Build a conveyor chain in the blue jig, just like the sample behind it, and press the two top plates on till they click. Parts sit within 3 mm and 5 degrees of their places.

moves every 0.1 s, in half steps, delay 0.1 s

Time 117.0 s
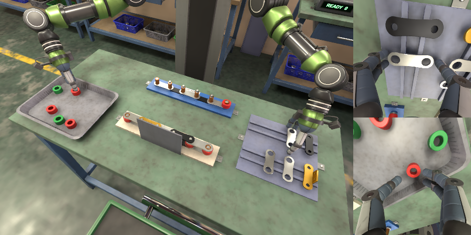C552 R396640403500600499442501582043t500469645i512530647m488530646e462569456 L609649345501600502459502409098t500558645i512443647m488443646e584569437

hold
hold
hold
hold
R502500501
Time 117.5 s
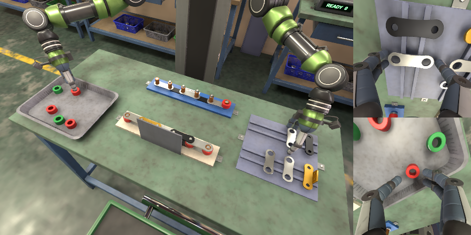C552 R396640403500600500442500582043t500469645i512530647m488530646e462569456 L609649345501600502459502409098t500558645i512443647m488443646e584569437

R504500502
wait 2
R502498501
hold
R500502500
R499520502501500498500
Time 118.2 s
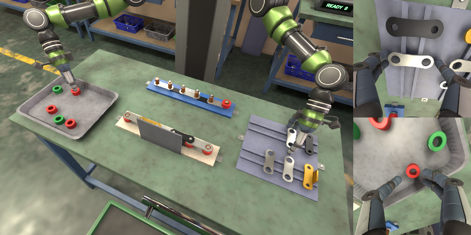C552 R397640403500600500442500582043t500469645i512530647m488530646e462569456 L609649345501600502459502409098t500558645i512443647m488443646e584569436

R499540502
R499548502
R499542502
R499524502
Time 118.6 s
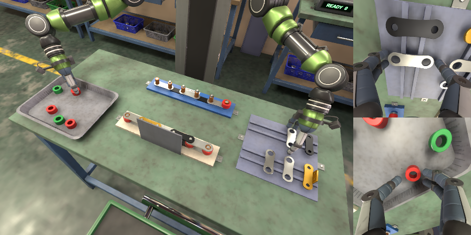C552 R397645403501600500442500582043t500469645i512530647m488530646e460568455 L609649345501600502459502409098t500558645i512443647m488443646e584569436

hold
R502502501
hold
hold
Rt500504500i500495500m500496500
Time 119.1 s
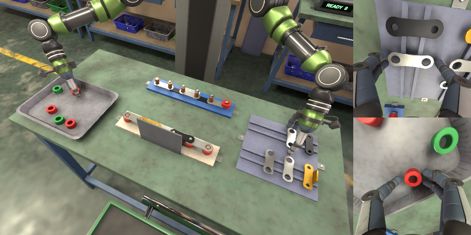C552 R396649403500600500442500582043t500469645i512530647m488530646e460568455 L609649345501600502459502409098t500558645i512443647m488443646e584569437

Rt500511500i500489500m500489500
Rt500503500i500497500m500498500
Rt500502500i500497500m500498500
Rt500501500i500498500m500499500
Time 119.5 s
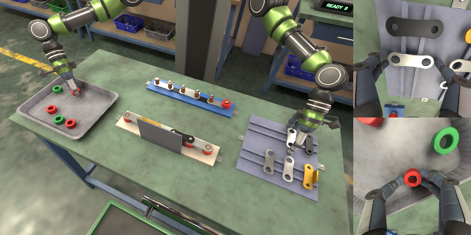C552 R396649402500600500442500582032t500475645i512524647m488524647e460568455 L609649345501600502459502409098t500558645i512443647m488443646e584569437

Rt500506499i500495499m500495499
Rt500509498i500492498m500493499
hold
R504496502t500508498m500494499
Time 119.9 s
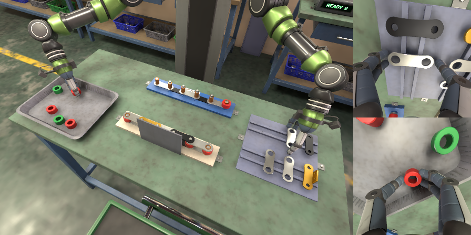C552 R396649402500600500442500582028t500477645i512522647m488522646e460568455 L609649345501600502459502409098t500558645i512443647m488443646e584569437

R508478502t500508498i500492498m500493499
R521458500500496500500m500493498
R552444496500490500500t500509498
R585442494500482500500
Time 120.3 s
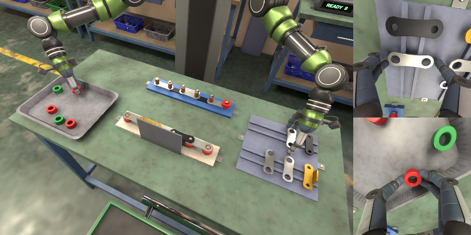C552 R398644402500600500441500581027t500477645i512522647m488522647e461569456 L609649345501600502459502409098t500558645i512443647m488443646e584569436

R613454493500476500500t500510497i500492498m500493498
R626466491500474500500
R631478489498472499500
R633486490498472499500
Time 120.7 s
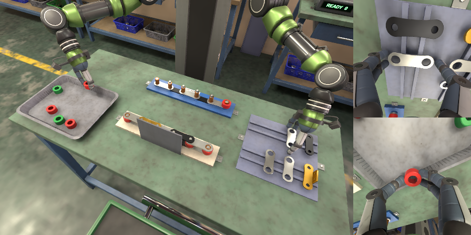C552 R417637401500600500431499572027t500477645i512522647m488522647e473570462 L610649345501600502459502409098t500558645i512443647m488443646e584569437

R633488490499472497500
R633490490501472498500
R634488488499472497500
R634488488498472499500
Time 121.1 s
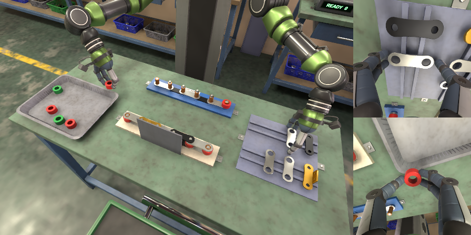C552 R440635399500600501420499560027t500477645i512522647m488522647e483569471 L610649345501600502459502409098t500558645i512443647m488443646e584569436

R635488491498474499500
R633488490498474499500
R633490490499472497500
R634490488499472497500
